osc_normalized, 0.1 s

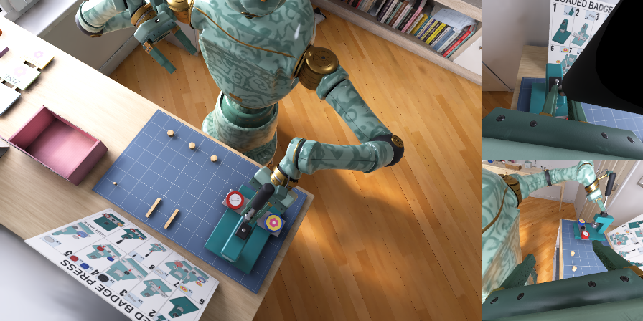R 335 -95 1141, 11 87 -48, 93 8 36, 110. L 601 280 1063, 75 -19 -64, -24 -97 2, 19. Base. Camera 760 278 1815, -34 -11 -93, -49 87 8

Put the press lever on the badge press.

[0.000, 0.000, 0.000, 0.000, 0.000, 0.000, -1.00, 0.015, -0.004, 0.011, 0.007, 0.077, -0.001, 1.00, 0.000, 0.000, 0.000]
